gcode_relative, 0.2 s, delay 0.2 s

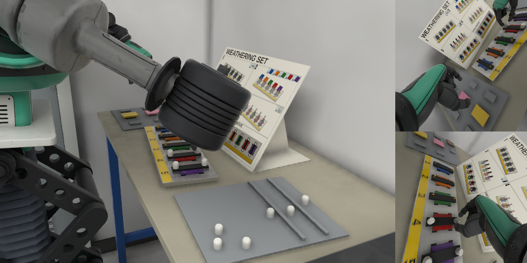R 414 16 56, 0 0 -100, 63 78 0, 9, tips 16 30 124, 15 64 126, 6 44 67, -10 42 60, -22 40 55. L 371 386 155, 0 0 -100, -86 50 0, 35, tips 15 -12 124, 15 -81 126, 7 -43 74, -10 -40 66, -21 -39 60. Base. Camera 65 -768 413, 39 85 -35, 91 -41 0

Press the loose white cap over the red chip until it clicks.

T1 G91 G1 X-0.9 Y-2.9 Z-4.0 A0.0 B0.0 C0.0 S9.7
T1 M100 (index) 0.1 -0.9 0.0
T1 M100 (ring) 0.0 0.0 1.4
T1 M100 (little) -0.2 0.0 1.0
T2 G91 G1 X0.0 Y0.0 Z0.0 A0.0 B0.0 C0.0 S35.4
